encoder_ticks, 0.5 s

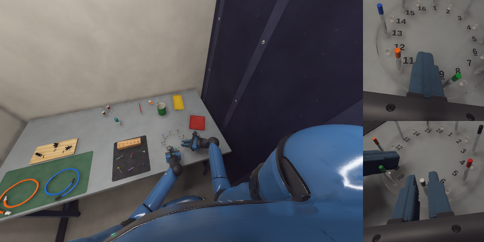R joints 18 -4 91 58 -74 96, 495 -160 61, 48 70 -53, 82 -57 0, 17. L joints -50 1 83 -50 -50 -113, 491 -67 38, 83 -7 -56, -8 -100 0, 0. Torso joints 736. Base. Head -17 52. Camera 100 -22 856, 59 -18 -78, -29 -96 0
2254,1999,3079,2707,1207,3138,17,1483,2055,2987,1477,1484,767,0,736,0,0,2048,1854,2637

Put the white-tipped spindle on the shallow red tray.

2253,2001,3078,2707,1206,3139,0,1487,2057,2978,1486,1485,762,0,736,0,0,2048,1854,2637
